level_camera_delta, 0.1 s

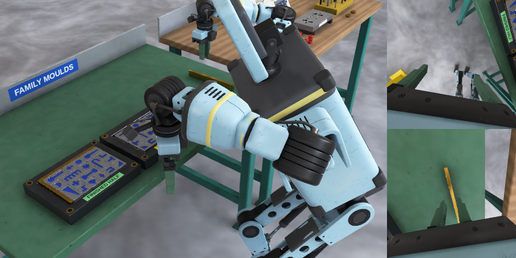R 45 873 1784, 0 100 0, 58 0 81, 24. L -59 722 856, 0 100 0, -12 0 99, 110. Base. Camera 997, 0 57 82, 100 0 0

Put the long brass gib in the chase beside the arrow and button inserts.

R503505499 L500500500 B500500500
